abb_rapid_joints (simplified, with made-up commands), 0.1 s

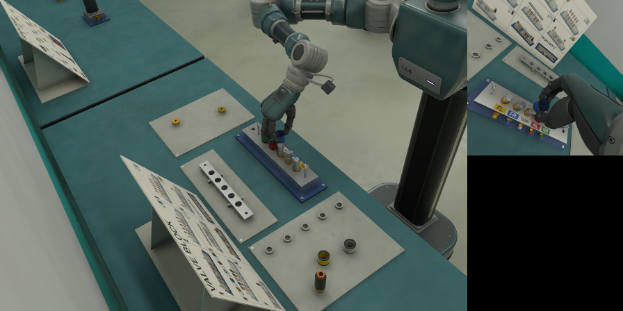R joints 82 57 -83 135 -129 87 -101, 455 -126 927, 0 -1 -100, 100 -4 0, 20, tips 15 30 124, 24 65 125, 6 64 125, -10 42 56, -22 42 51. Torso joints 630. Base. Camera 957 576 1733, -31 -63 -71, -84 54 -11
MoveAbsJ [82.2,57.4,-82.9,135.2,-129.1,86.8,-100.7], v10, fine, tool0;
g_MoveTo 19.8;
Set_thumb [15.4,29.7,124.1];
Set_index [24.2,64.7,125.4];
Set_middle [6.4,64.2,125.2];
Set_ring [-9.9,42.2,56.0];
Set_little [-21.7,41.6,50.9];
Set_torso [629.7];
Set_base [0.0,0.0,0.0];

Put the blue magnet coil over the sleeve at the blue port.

MoveAbsJ [83.0,53.1,-84.9,134.8,-130.2,87.0,-98.3], v300, fine, tool0;
g_MoveTo 5.1;
Set_thumb [16.2,41.3,120.8];
Set_index [23.1,58.2,123.6];
Set_middle [6.2,58.6,123.2];
Set_ring [-10.4,41.7,56.7];
Set_little [-21.3,41.6,50.8];
Set_torso [628.5];
Set_base [0.0,-0.1,0.0];
